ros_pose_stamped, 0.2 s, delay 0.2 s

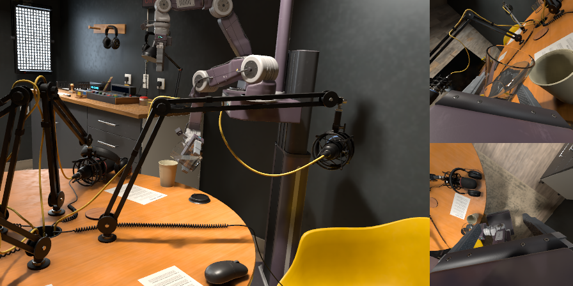R 441 -111 445, 0 0 -100, 0 -100 0, 110. L 292 182 113, 4 98 -19, 47 -18 -86, 73. Camera 330 1584 497, -9 -97 -21, -99 7 7
right_pose: {position: {x: 0.4409, y: -0.1112, z: 0.4451}, orientation: {x: 1.000, y: 0.000, z: -0.001, w: 0.000}}
right_gripper: {position: 0.1100}
left_pose: {position: {x: 0.2918, y: 0.1817, z: 0.1135}, orientation: {x: -0.750, y: -0.176, z: -0.169, w: 0.615}}
left_gripper: {position: 0.0730}

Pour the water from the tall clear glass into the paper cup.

right_pose: {position: {x: 0.4407, y: -0.1114, z: 0.4454}, orientation: {x: 1.000, y: 0.000, z: 0.000, w: 0.001}}
left_pose: {position: {x: 0.2916, y: 0.1810, z: 0.1195}, orientation: {x: -0.748, y: -0.141, z: -0.132, w: 0.636}}
left_gripper: {position: 0.0630}
